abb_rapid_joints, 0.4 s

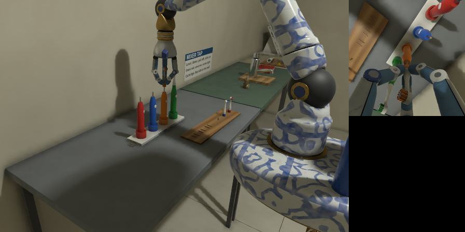R joints 24 30 23 88 -11 66 -1, 551 -57 992, -1 2 -100, 100 5 -1, 8, tips 0 -12 146, 10 5 147, -11 6 146. Torso joints 514. Base. Camera 40 739 1274, 46 -79 -41, -86 -51 4
MoveAbsJ [23.8,30.0,23.3,87.8,-11.2,65.5,-1.2], vmax, fine, tool0;
g_MoveTo 7.7;
Set_thumb [0.0,-11.9,146.3];
Set_index [10.1,5.5,146.8];
Set_middle [-10.5,5.9,146.4];
Set_torso [514.3];
Set_base [0.0,0.0,0.0];

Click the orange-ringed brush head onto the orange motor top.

MoveAbsJ [23.4,31.4,22.8,89.4,-11.7,62.6,-0.8], vmax, fine, tool0;
g_MoveTo 0.0;
Set_thumb [0.0,-3.7,142.3];
Set_index [-1.3,-1.0,140.4];
Set_middle [-0.3,0.7,141.1];
